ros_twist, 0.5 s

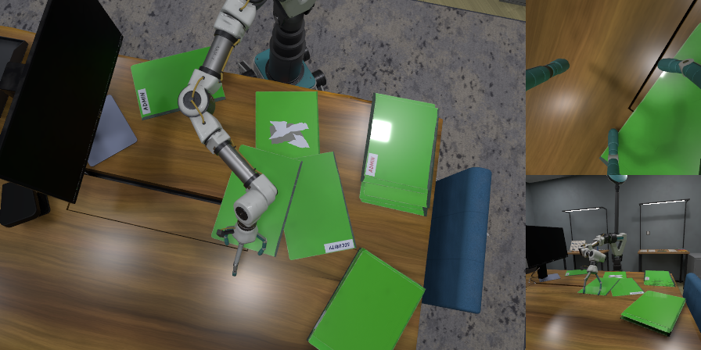R 736 -618 28, 33 -33 -88, -62 63 -47, 126, tips 0 -69 199, 60 35 200, -60 35 200. Base. Camera 822 -587 1418, -21 12 -97, 48 88 1

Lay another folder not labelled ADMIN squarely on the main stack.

twist: {linear: {x: -0.001, y: 0.000, z: 0.000}, angular: {x: 0.00, y: 0.00, z: 0.00}}
gripper: {position: 0.129}
thumb: {thumb_x: 0.000, thumb_y: 0.000, thumb_z: 0.000}
index: {index_x: 0.000, index_y: 0.000, index_z: 0.000}
middle: {middle_x: 0.000, middle_y: -0.001, middle_z: -0.002}
cmd_vel: {linear: {x: -0.020, y: 0.023}, angular: {z: 0.000}}
